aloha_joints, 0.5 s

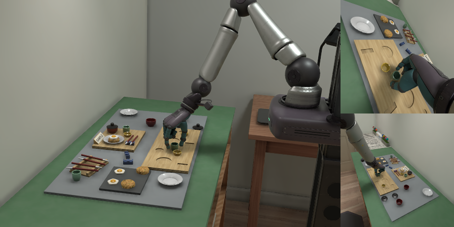R joints 34 52 34 117 -34 -8 -22, 491 55 44, 0 0 -100, 77 64 0, 24, tips 15 19 125, 15 74 126, 6 44 73, -10 40 65, -22 40 59. Torso joints 774. Base. Camera 211 1467 689, 20 -92 -34, -98 -22 3
[0.600, 0.911, 0.593, 2.047, -0.598, -0.131, -0.382, 0.25, 0.015, 0.019, 0.125, 0.015, 0.074, 0.126, 0.006, 0.044, 0.073, -0.010, 0.040, 0.065, -0.022, 0.040, 0.059, 0.774, 0.000, 0.000, 0.000]

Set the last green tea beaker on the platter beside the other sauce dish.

[0.355, 0.841, 0.539, 1.906, -0.451, -0.064, -0.267, 0.25, 0.015, 0.019, 0.125, 0.015, 0.073, 0.126, 0.006, 0.044, 0.075, -0.010, 0.040, 0.066, -0.022, 0.040, 0.059, 0.774, 0.000, 0.000, 0.000]
